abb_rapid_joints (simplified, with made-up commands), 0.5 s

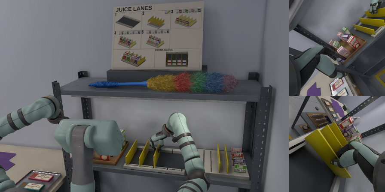R joints 81 39 -12 72 120 -122 -8, 650 -166 41, 17 1 -99, 11 99 3, 1, tips 13 32 104, 18 45 105, 4 46 105. L joints 122 86 -60 116 130 -109 90, 491 208 188, 0 0 -100, -99 13 0, 48, tips 12 -9 104, 17 -70 105, 4 -70 105. Torso joints 123. Base. Camera -410 -249 648, 95 12 -29, 12 -99 -4
T_ROB_R: MoveAbsJ [81.5,39.4,-12.2,72.4,119.6,-121.8,-8.3], v10, fine, tool0;
T_ROB_R: g_MoveTo 0.5;
T_ROB_R: Set_thumb [13.3,32.2,104.4];
T_ROB_R: Set_index [18.4,44.7,105.5];
T_ROB_R: Set_middle [3.7,45.9,105.5];
T_ROB_L: MoveAbsJ [121.9,85.6,-60.3,116.1,130.3,-109.3,89.5], v10, fine, tool0;
T_ROB_L: g_MoveTo 47.7;
T_ROB_L: Set_thumb [12.2,-9.4,104.4];
T_ROB_L: Set_index [17.5,-69.7,105.4];
T_ROB_L: Set_middle [3.7,-69.7,105.3];
Set_torso [123.4];
Set_base [0.0,0.0,0.0];

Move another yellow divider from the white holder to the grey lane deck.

T_ROB_R: MoveAbsJ [81.2,39.0,-12.9,73.6,116.7,-120.6,-6.9], v10, fine, tool0;
T_ROB_R: g_MoveTo 0.0;
T_ROB_R: Set_thumb [14.8,43.3,100.4];
T_ROB_R: Set_index [17.2,36.0,101.8];
T_ROB_R: Set_middle [3.9,42.9,104.0];
T_ROB_L: MoveAbsJ [121.8,85.4,-60.3,115.9,130.2,-109.3,89.4], v10, fine, tool0;
T_ROB_L: g_MoveTo 47.8;
T_ROB_L: Set_thumb [12.3,-9.2,104.4];
T_ROB_L: Set_index [17.4,-69.8,105.4];
Set_base [0.0,0.2,0.0];
